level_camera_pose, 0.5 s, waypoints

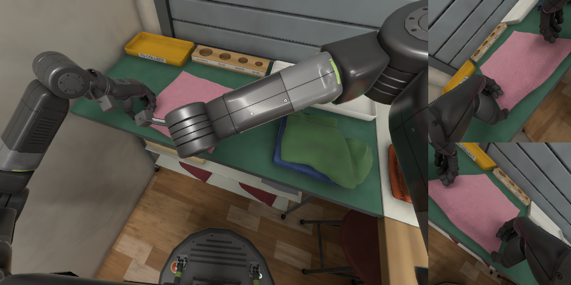R -22 428 267, 0 100 0, 26 0 97, 34, tips 15 22 124, 21 71 126, 4 71 125, -13 72 121, -28 74 109. L -215 428 365, 0 100 0, -63 0 -77, 34, tips 15 -22 125, 21 -71 126, 4 -71 126, -13 -72 122, -28 -74 110. Base. Head 5 50. Camera 1258, -1 86 52, 100 1 0
R495607317500600500526500597034t500500500i500500500m500500500r500500500l500500500 L446607341500600500437500423034t500500500i500500500m500500500r500500500l500500500 B500500500 E500500

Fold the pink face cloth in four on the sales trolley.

R495610317501600504526496596034t500500501m500500499 L446610341502600503437504423033t499500500r500499500
